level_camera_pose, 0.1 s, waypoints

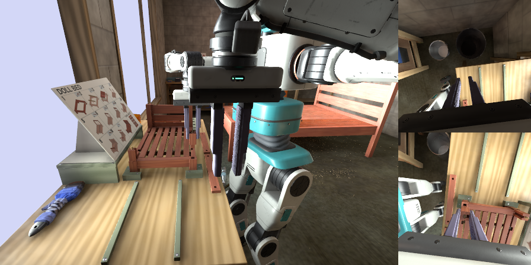R -22 258 644, 1 100 1, -100 1 -7, 25. L 50 172 279, 0 100 0, -100 0 -9, 24. Base. Camera 425, 0 36 93, 100 -1 0
R494564411501600501400501493025 L512543320500600500400500491024 B500500500

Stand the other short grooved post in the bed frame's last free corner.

R494571411500600501400500496000 L512543320500600500400500493024
